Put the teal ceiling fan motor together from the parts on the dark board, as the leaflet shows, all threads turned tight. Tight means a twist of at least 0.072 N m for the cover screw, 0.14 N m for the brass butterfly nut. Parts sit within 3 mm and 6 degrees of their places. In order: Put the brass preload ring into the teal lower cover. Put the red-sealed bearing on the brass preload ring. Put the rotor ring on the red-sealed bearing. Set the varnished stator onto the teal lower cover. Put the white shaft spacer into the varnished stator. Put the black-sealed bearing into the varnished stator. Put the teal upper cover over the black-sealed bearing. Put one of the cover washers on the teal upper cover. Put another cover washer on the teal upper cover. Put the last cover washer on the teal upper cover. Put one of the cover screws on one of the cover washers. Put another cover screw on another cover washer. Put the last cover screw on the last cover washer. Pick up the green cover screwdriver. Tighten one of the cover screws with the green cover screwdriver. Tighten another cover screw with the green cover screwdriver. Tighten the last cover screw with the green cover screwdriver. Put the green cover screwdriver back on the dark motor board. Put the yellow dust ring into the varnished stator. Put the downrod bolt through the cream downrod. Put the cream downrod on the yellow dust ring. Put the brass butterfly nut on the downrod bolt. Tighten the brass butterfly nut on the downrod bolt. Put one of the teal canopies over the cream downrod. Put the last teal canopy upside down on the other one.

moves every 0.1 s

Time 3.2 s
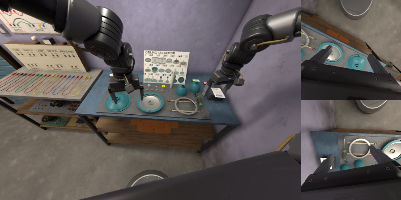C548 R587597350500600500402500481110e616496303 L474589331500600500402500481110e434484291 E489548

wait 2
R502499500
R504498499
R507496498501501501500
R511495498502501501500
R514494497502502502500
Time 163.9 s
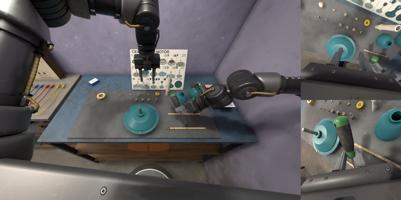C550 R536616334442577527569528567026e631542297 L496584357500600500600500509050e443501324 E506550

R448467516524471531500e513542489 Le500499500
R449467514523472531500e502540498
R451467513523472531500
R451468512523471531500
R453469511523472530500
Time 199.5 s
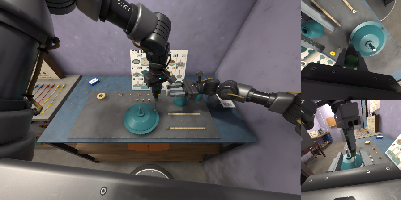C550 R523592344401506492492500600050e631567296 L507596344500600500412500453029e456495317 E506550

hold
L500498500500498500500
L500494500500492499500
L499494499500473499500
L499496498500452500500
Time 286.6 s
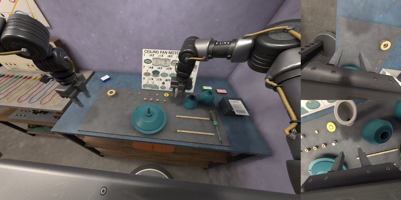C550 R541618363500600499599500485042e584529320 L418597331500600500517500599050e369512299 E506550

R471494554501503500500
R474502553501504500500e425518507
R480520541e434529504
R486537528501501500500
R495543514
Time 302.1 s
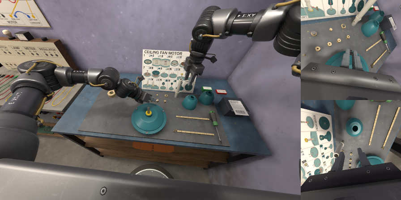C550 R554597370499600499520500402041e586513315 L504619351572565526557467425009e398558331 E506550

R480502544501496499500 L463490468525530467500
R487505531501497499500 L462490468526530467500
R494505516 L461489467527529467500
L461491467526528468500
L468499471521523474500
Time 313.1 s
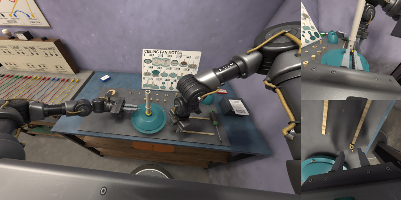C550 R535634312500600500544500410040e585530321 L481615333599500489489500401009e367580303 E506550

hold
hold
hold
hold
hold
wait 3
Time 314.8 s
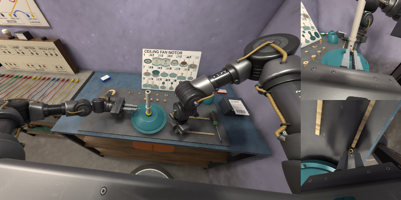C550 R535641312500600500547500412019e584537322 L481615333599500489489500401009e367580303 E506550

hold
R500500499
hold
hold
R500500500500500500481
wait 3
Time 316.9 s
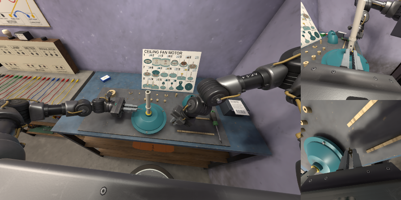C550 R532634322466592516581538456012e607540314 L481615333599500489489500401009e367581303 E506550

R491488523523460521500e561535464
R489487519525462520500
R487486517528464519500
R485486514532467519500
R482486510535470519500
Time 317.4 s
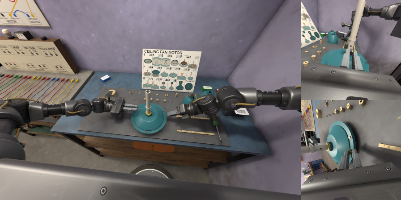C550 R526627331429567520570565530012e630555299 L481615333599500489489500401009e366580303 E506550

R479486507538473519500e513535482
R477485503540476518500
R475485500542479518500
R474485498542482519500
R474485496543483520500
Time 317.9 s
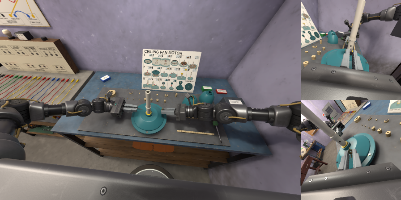C550 R515620332406527521531538587012e633573293 L481615333599500489489500401009e367580303 E506550

R476486494541484519500e484534503
R481494494534487515500e482527506
R485502495525490511500
R492505497514494506500
hold
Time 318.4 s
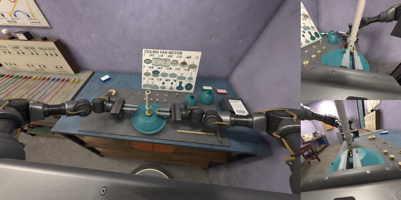C550 R508619330401500510510500599012e625585294 L481615333599500489489500401009e367580303 E506550

R500500500
hold
hold
hold
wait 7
L507500499
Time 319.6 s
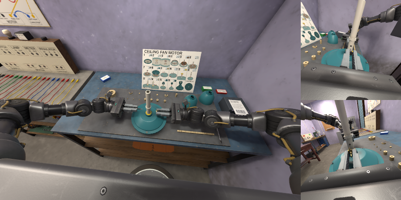C550 R507619330401500510510500599012e625585295 L481615333599500489489500401009e367580303 E506550

L514500498501499500500
L515500497
L511500498500499500500
L508500499
L507500499
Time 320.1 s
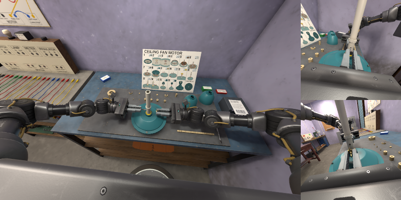C550 R507619330401500510510500599012e625585295 L487615332600500490490500400009e369582305 E506550

hold
hold
hold
L499499500
L497499500
L499499500
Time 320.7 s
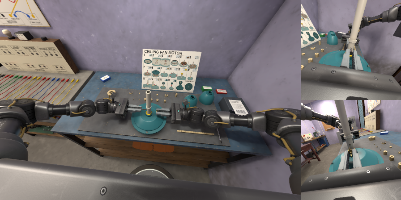C550 R507619330401500510510500599012e625585295 L487615332600500490490500400009e369582305 E506550

L502499500
hold
L502500500
hold
hold
hold
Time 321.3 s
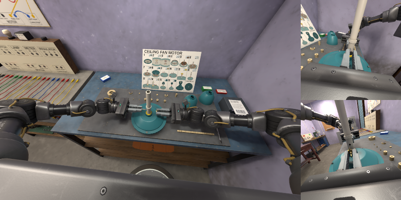C550 R507619330401500510510500599012e625585295 L488615332600500490490500400009e370583305 E506550

hold
L502500499
L503500499
hold
hold
L501500500
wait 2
L506500499
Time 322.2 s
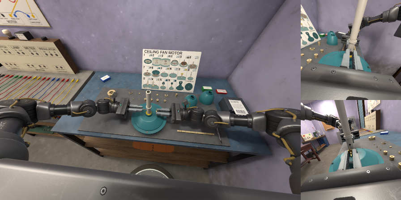C550 R507619330401500510510500599012e625585295 L488615332600500490490500400009e370583305 E506550

L512500499
L515500498
L515499498
L509499499
hold
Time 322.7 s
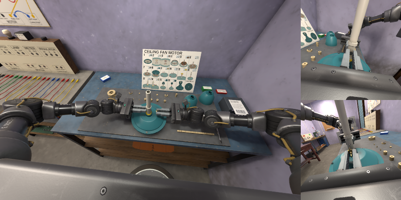C550 R507619330401500510510500599012e625585295 L494615331600500490490500400009e374585308 E506550

L500500500
hold
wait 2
R496497500 L500500500477500502500
R492495500 L500500500453500504500
R489493501 L500500500438500506500e499506496
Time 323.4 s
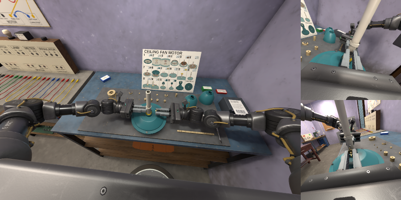C550 R506618330401500510510500599012e624585295 L494615331600500490491473404009e374586307 E506550

R490493501 L499500500436500506500
R493495501 L500500500436500506500
L500500500436500506500e499505496
L500499500436500506500
L500500500437500506500
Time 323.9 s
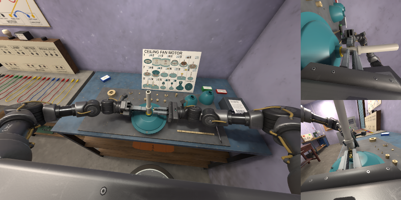C550 R503616330401500510510500599012e623585297 L494615331600500490498402478009e373589305 E506550

L500500500436500506500
L500500500436500506500e500506496
L500500500436500506500
L500500499436500506500
L500500499436500506500
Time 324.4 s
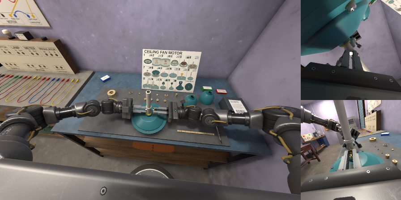C550 R503616330401500510510500599012e623585297 L494615331600500490507434575009e373592303 E506550

L500500500436500506500e501506497
L500500500436500506500
L500499500436500506500
L500500499436500506500
L500499500436500506500e501506496
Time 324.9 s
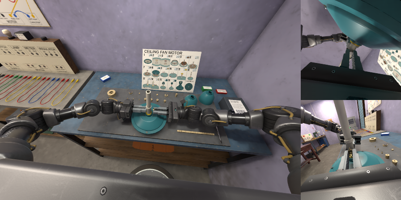C550 R503616330401500510510500599012e623585297 L494615331600500491509534594009e373596300 E506550

L500500500436500506500
L501500500436500506500
L501500500436500505500e502507496
L500499500440500505500
L500500500460500503500
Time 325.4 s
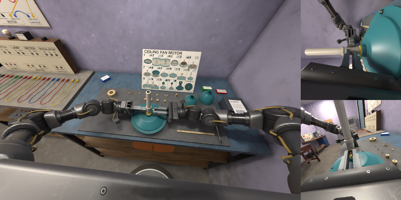C550 R503616330401500510510500599012e623585297 L494615331600500490502599516009e374599299 E506550

L500500499482500502500
hold
hold
hold
R498500500
R496500500
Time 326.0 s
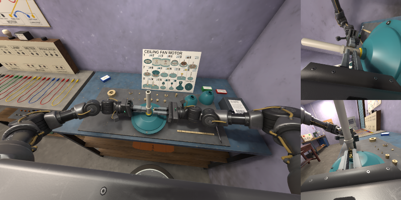C550 R503616330401500510510500599012e623585297 L494615331600500490500600500009e374600298 E506550

R495500500
R496500500
R497500500
hold
hold
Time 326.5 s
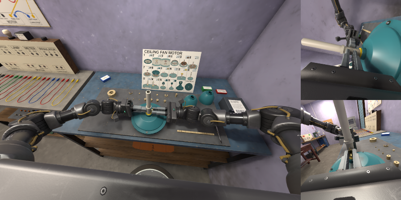C550 R501616330401500510510500599012e622586298 L494615331600500490500600500009e374599298 E506550

hold
R500499500486499502500 L500500500524500498500
R499499499471499503500 L500500500548500495500
R499499499462500504500 L500500500564500494500
R499499498461500504500e501505497 L500500500565500494500e498491506
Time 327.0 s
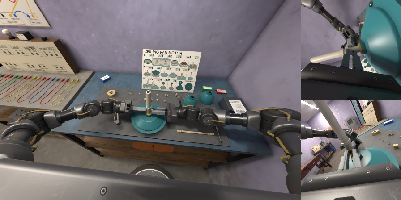C550 R501616330400500510509536593012e622587297 L494615331600500490506582558009e374598299 E506550

R499499498461500504500 L501500500565500494500
R499499499461500504500 L501500500565500494500
R499499499461500504500 L501500500565500494500
R499499498461500504500 L501500500565500494500
R499499498461500503500e501503497 L501500500566500494500e499491506
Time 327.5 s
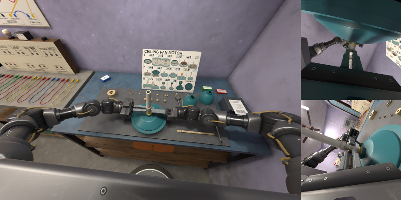C550 R501616330400500510505585552012e623590294 L494615331599500490510487599009e374595301 E506550

R499499499461500503500 L500500500566499494500
R499498499461500504500 L500499500565499494500
R499499499461500504500 L500500500565500494500
R500498500461500504500 L501499500565500494500e500492506
R500499500461500504500e500503498 L501500500565500494500
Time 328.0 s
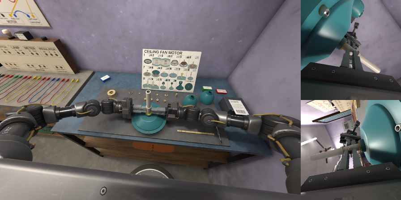C550 R501615329400500510499599489012e623592293 L494615331600500490503406534009e373591304 E506550

R500498500461500504500 L501500500566500494500
R499498500461500503500 L500500500566500494500
R499498500461499503500 L500500499565500494500
R499498501461499504500 L500500500565499494500e500492505
R500499501461500504500 L500500500565500494500
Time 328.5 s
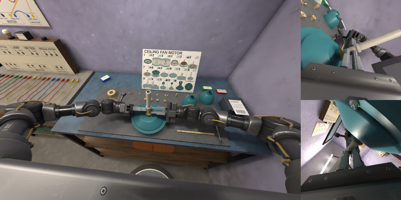C550 R501614330400500509494577436012e623594291 L494615331600500491494420441009e373588306 E506550

R500499501462500504500 L501500500565500494500
R500499501461500504500e500503498 L501500500565500494500
R500499500461500504500 L500500499566500494500
R499499501461500504500 L500500500566500494500
R499499501463500504500 L500500500562500495500e502492506
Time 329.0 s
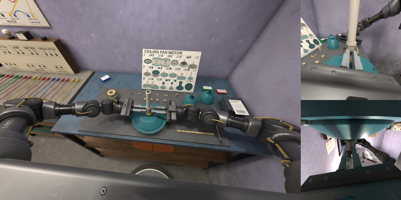C550 R501614330400500510490516402012e623596290 L494615331600500491491526404009e374585308 E506550

R500499501476500503500 L500500500541500497500
R500499500489500501500 L501500500518500499500
hold
hold
L500500500500500500500
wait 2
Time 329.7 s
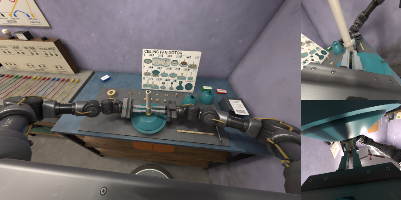C550 R501614331401500510490500401012e623597289 L494615331600500490492550414009e374583309 E506550

R499500499500499500524 L500500500500500500510
L500500500500500500508
hold
R500500500
hold
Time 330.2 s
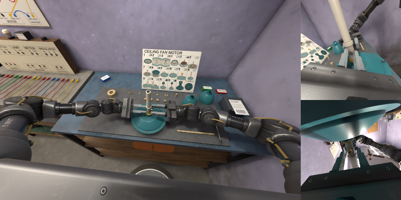C550 R501614330400500509491500400036e623597289 L494615331600500490492550414017e374583309 E506550

hold
R502500500
R505500499 L498500500
R506500499508500500500 L497500500487500502500
R504500499522500498500 L498500500464500504500
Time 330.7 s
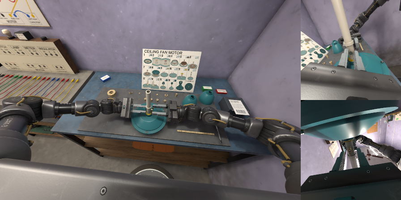C550 R502614330400500509491506401036e624597289 L493615331600500490491541409017e374583309 E506550

R501500499534501497500 L500500500445500505500
R500500499539501496500e501493504 L500500500436500506500e499506496
R500501498539500496500 L500500500435500506500
R500500499539500496500 L500499500435500506500
R500501499539500497500 L500501499434500506500e499506495
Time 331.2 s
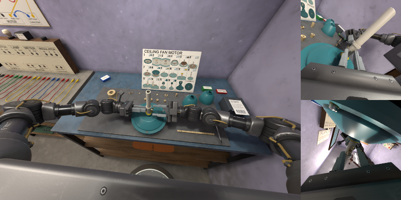C550 R502614330400500510492564424036e624594290 L494615331600500490492441419017e373586307 E506550

R500500499539500497500 L500500500434500506500
R500501499539500496500 L500500500434500506500
R500501499538500496500 L500500500436500506500
R500501499539500496500e500494505 L500500500435500506500
R500502499539500496500 L500500500435500506500e499504497
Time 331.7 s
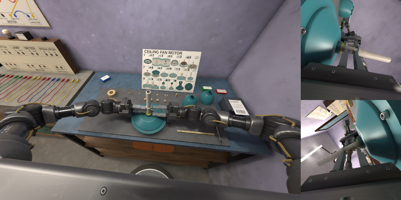C550 R502615329400500510498598479036e624592291 L493615331600500490501401515017e373590304 E506550

R500501500539500496500 L500500500435500506500
R500501500539500497500 L500500500435500507500
R500502500539500497500 L500500499435500507500
R500501500539500497500 L500500499435500506500
R500501501539500496500e499493505 L500500500435500506500
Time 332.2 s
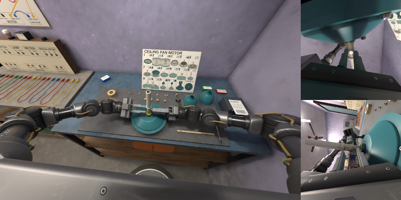C550 R502615329400500510504590542036e624591293 L493615331600500491509468594017e373593302 E506550

R500501500538500496500 L500500500435500506500
R500501501539500496500 L500500500434500506500e501505497
R500501501539500496500 L500500500434500506500
R500500501539500497500 L500499500435500506500
R500500501539500497500 L500499500435500506500
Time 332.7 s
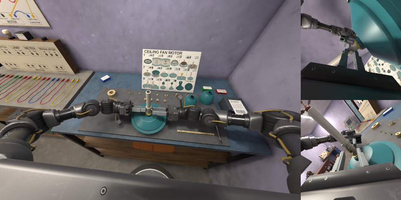C550 R502616330400500509508546588036e623588295 L493615331600500490507569572017e373596300 E506550

R500501501539500496500e498493506 L500500499435500506500e501507496
R500500501539500496500 L500500499434500506500
R498500501531500497500 L501500500447500505500
R496500501517500499500 L502500500471500502500
R495500501 L503500500
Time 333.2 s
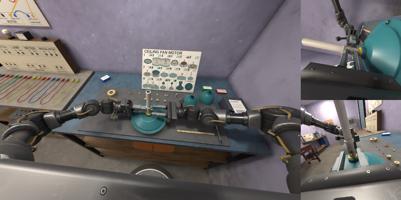C550 R501616330400500509509500600036e622586297 L494615331600500490500600500017e374599298 E506550

L502500500499500500500
R499500500
hold
hold
R500500500500500500464 L500500499500500500482
hold
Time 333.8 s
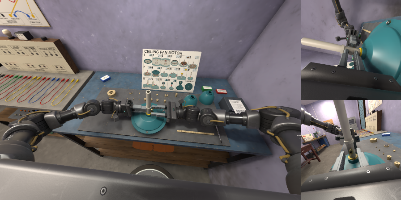C550 R501616330400500509509500600036e621586298 L494615331600500490500600500012e374600298 E506550

hold
hold
hold
hold
R500500499497500500500 L500500500504500500500
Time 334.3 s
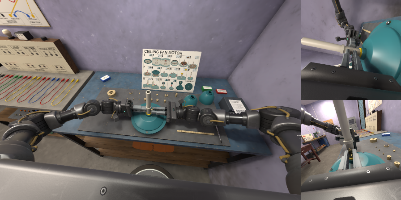C550 R501616330400500509509500600012e621586298 L494615331600500490500600500009e374600298 E506550

R499500499485500501500 L500500500524500498500
R499499498472500502500 L500500500547500496500e498492504
R499499498464500504500 L500500500562500494500
R499499498462500504500 L500500500565500494500
R499499498461500504500e501505497 L500500500565500494500
